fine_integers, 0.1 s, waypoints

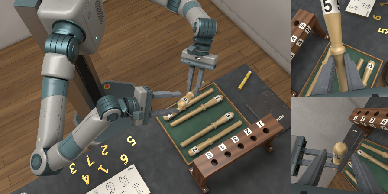R 536 -371 367, 78 44 -44, -10 -60 -79, 56. L 588 -278 296, -8 -56 -83, -96 25 -8, 21. Camera 609 -878 1281, -18 48 -86, 98 18 -10
53568,-37124,36742,-20821,6002,-9489,5580,58832,-27812,29621,15958,-21240,5799,2094

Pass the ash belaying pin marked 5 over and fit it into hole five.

56537,-35592,35099,-20951,5872,-9567,4880,58804,-27826,29664,15942,-21234,5803,5
